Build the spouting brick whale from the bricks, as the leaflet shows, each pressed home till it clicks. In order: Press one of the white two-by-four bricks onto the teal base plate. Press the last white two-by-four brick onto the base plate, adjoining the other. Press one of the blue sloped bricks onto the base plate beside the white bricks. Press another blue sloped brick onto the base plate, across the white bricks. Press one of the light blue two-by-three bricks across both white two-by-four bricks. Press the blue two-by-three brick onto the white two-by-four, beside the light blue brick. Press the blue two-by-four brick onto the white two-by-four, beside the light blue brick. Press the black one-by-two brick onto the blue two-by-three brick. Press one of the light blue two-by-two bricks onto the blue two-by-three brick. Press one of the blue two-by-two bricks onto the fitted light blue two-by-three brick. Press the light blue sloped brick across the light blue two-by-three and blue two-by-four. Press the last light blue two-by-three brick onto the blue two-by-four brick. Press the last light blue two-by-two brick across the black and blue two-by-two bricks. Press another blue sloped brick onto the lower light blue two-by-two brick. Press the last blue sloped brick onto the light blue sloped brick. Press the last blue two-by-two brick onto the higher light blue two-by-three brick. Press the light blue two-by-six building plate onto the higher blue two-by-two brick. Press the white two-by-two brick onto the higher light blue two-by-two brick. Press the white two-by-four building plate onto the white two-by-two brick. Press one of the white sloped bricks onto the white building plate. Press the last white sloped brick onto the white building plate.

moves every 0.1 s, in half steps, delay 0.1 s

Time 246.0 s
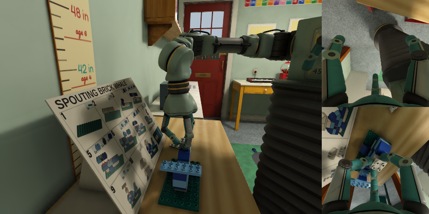C516 R518561364511599498597489479028t500483642i524508645m478507645e532487432 L591505326500600500447500585142t500582647i571459647m429459647e619464266

Rt500493502i504504501m496504501
R503492503t500491503i503505501m495507501
R503490503t500491503i501505501m497506501
R501482504t500493502m498504501
R503474503i500502501
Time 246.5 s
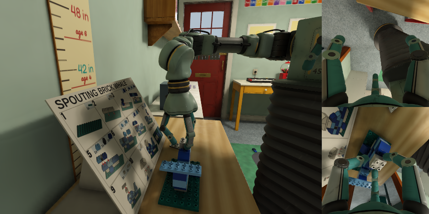C516 R518560364511599498597489479043t500472646i526514646m474514646e532486433 L592505326500600500447500585142t500582647i571459647m429459647e619464266

R501468502501500507500m500501501
R504468502503500516500t500499501
R504474502502500519500
R504480502503500516500
R503488503502500509500
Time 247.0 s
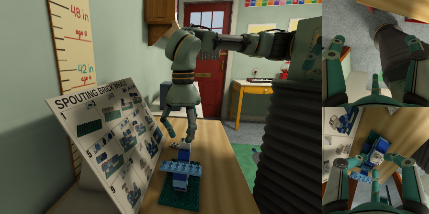C516 R518554364502600499598498479045t500470647i527515647m473515647e532481433 L592505326500600500447500585142t500582647i571459647m429459647e619464266

hold
hold
hold
Rt500497501i502502501m498502501
Rt500485504i513508504m487508504
Rt500469504i528517504m471517504
